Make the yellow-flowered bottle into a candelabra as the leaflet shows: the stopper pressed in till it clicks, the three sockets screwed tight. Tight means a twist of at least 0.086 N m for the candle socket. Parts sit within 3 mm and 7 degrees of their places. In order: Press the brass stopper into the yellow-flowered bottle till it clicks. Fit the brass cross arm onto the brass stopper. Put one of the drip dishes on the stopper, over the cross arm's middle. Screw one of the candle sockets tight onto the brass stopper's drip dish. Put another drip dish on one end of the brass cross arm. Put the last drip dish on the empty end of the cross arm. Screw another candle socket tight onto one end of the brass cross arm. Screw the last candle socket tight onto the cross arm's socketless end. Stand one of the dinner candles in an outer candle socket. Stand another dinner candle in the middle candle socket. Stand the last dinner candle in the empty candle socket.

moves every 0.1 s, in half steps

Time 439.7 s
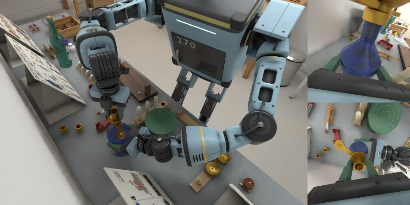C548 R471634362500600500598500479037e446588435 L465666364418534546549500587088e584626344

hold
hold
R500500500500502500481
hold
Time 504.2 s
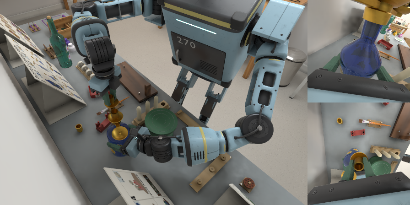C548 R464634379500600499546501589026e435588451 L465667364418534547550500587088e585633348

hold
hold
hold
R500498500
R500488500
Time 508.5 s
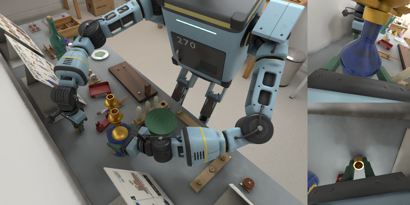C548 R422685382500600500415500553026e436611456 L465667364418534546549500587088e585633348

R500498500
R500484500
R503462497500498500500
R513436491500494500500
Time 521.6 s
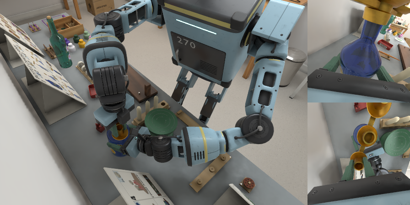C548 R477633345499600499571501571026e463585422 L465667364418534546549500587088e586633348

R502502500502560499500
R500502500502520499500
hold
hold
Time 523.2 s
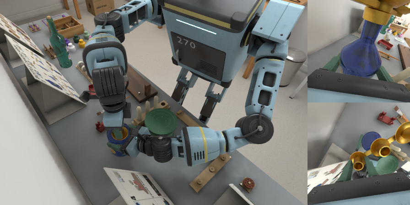C548 R477633345500600500487500599036e464585421 L465667364418534546549500587088e586633348

R500500500498392500500
R500500500498392500500
R500500500498390501500
R498500500498390500500
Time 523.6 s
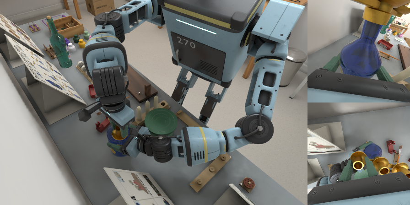C548 R477633345500600500419500558036e464585421 L465667364418534546549500587088e586633348

R498500500498390500500
R500502500498392500500
R500500500498392500500
R500500500498390500500
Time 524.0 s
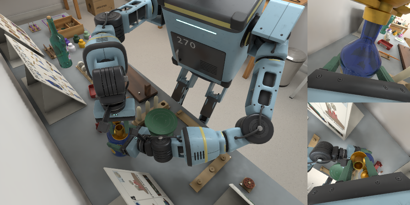C548 R477633345500600500402500480036e464585421 L465667364418534546549500587088e586633348

R500500500498390500500
R500500500498392500500
R500500500498392500500
R500500500498390500500
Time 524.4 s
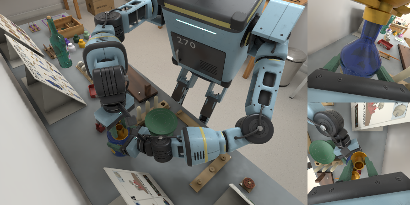C548 R477633345500600500448500415036e463585421 L465667364418534546549500587088e586633348

R500500500498390500500
R500500500498390500500
R500500500498392500500
R500500500498392500500
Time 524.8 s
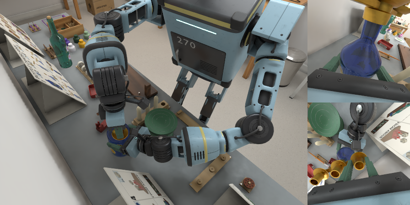C548 R477633345500600500527500404036e463585422 L465667364418534546549500587088e586633348

R500500498498390500500
R500500498500390500500
R500500500500402500500
R500500500500442500500
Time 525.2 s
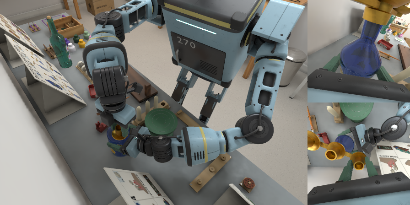C548 R477633345500600500588500452036e464585421 L465667364418534546549500587088e586632348

R500502500500480500500
hold
R500500500
R500500500500500500481
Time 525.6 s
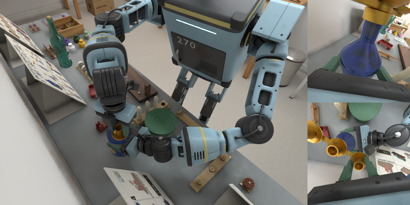C548 R477633345500600500592500460036e464585421 L465667364418534546549500587088e586633348

hold
hold
hold
R500500500500510500500
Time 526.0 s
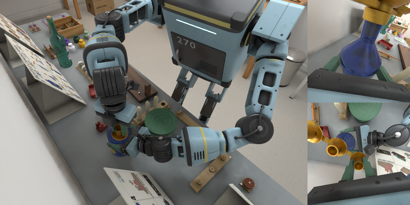C548 R477633345500600500592500460027e464585421 L465667364418534546549500587088e586633348

R498500500500550500500
R498500501500590500500
R498500501502606500500
R496500501502610500500
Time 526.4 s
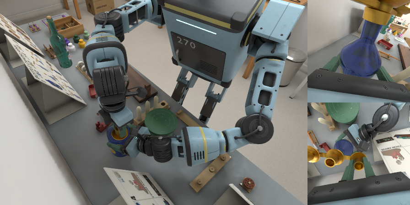C548 R477633345500600499557500418027e463585421 L465667364418534546550500587088e585632348

R496500501502610500500
R496500501504610501500
R498502501504610501500
R500502502504610501500
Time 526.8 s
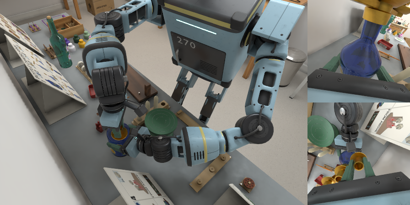C548 R476633345500600499478499403027e463585421 L465666364418534547550500587088e585632348

R498502501504608499500
R497500503504608499500
R499500504504610501500
R499502504504610501500
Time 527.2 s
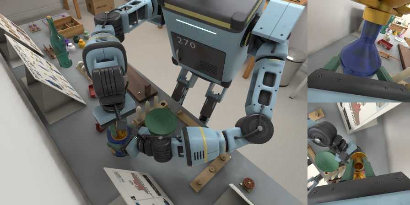C548 R476633345500600499413499450027e463585421 L465666364418534546550500587088e585632348

R500502502504610499500
R499502504504610499500
R499502504504608499500
R499502504502608499500
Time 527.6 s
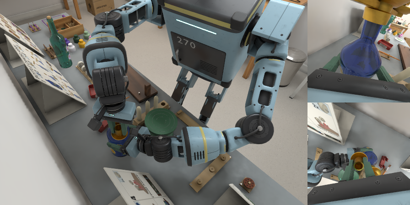C548 R476633345500600499404500529027e464585421 L465666364418534546549500587088e586632348

R500502502502610499500
R500502502504610499500
R500502502504610499500
R500502502502610499500
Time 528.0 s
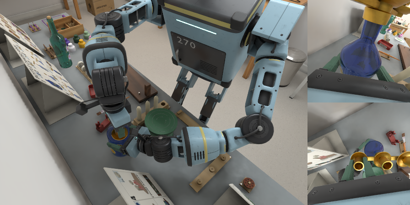C548 R476633345500600499457500590027e464585421 L465667364418534546549500587088e586633348

R500502502502608499500
R500502502504608499500
R500502502504610499500
R500502502504610501500
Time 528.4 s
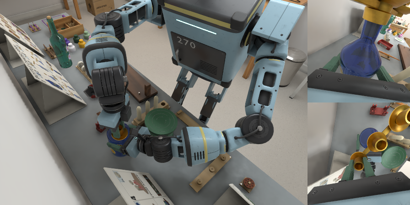C548 R476633345500600499537501593027e463585421 L465667364418534546549500587088e585633348

R500502502504610501500
R500502502504598499500
R500502502502560499500
hold
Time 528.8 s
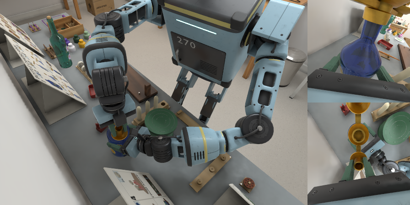C548 R476633345500600499586501551027e463585421 L465667364418534546550500587088e585633348

hold
R500502502502500499510
hold
R500500500
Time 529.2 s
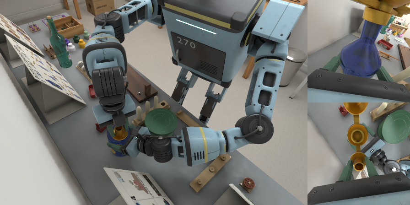C548 R476634345500600500587500549037e463586421 L465667364418534546550500587088e586633348

R500498498500470500500
R500498500498426500500
R500500500498400500500
R500500500498392500500
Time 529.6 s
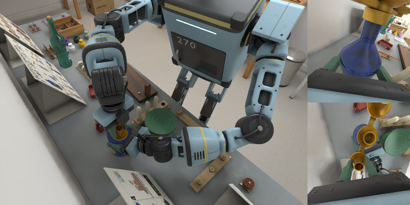C548 R476633345500600500556500583037e463585421 L465667364418534546550500587088e586633348

R502500500498392500500
R500500500498392500500
R498500500498392500500
R500500500498392500500
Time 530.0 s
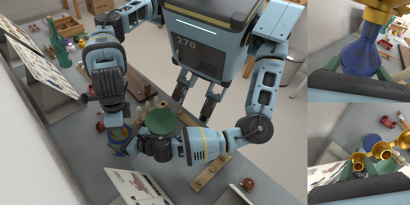C548 R476633345500600500478500598037e464585421 L465667364418534546550500587088e586633348

R500500500498392500500
R500500500498392500500
R500500500498390500500
R500500500498390500500
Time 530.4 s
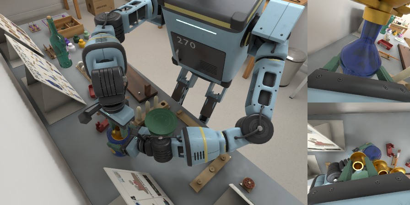C548 R476633345500600500414500551037e464585421 L465667364418534546550500587088e586633348

R500500500498392500500
R500500500498392500500
R500500500498392500500
R500500500498392500500
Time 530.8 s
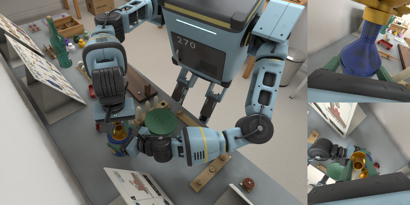C548 R476633345500600500404500472037e464585421 L465667364418534546550500587088e586633348

R500500500498392500500
R500500500498392500500
R500500498498392500500
R500500498498392500500
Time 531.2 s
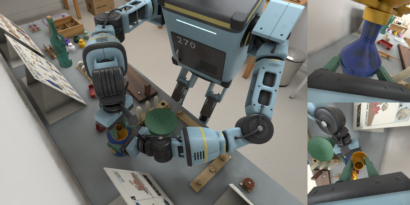C548 R476633345500600500454500411037e464585421 L465667364418534546550500587088e586633348

R500500500498392500500
R500500500499392498500
R500500500499392498500
R500502500498390500500
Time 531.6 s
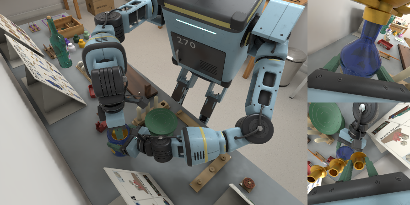C548 R476633345500600500534500406037e464585421 L465667364418534546550500587088e586633348

R500500500498392500500
R500500500498392500500
R500500500498392500500
R500500500498392500500
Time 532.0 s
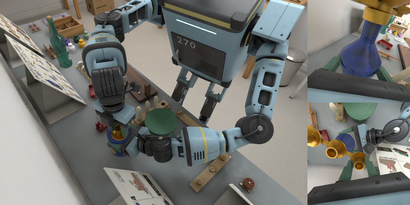C548 R476633345500600500592500460037e463585421 L465667364418534546550500587088e586633348

R500500500498420500500
R500500500500464500500
hold
hold
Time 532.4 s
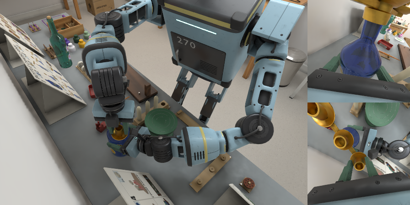C548 R476633345500600500600500496037e464585421 L465667364418534546550500587088e586633348

R500500500500500500481
hold
hold
hold
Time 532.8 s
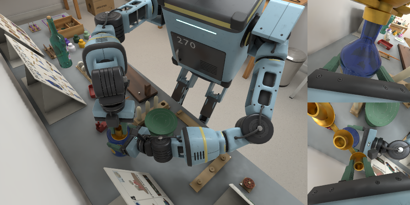C548 R476633345500600500600500496027e464585421 L465667364418534547550500587088e585633348

hold
R498500500500530500500
R498500500500576500500
R500500500502604500500
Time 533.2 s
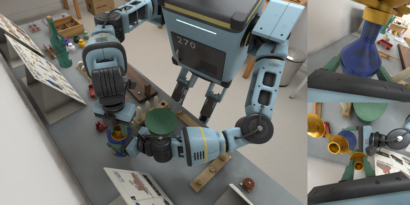C548 R476633345500600500592500460027e464585421 L465666364418534547550500587088e585632348

R500500500502612500500
R500500500502614500500
R498500501502614500500
R500500502502614500500
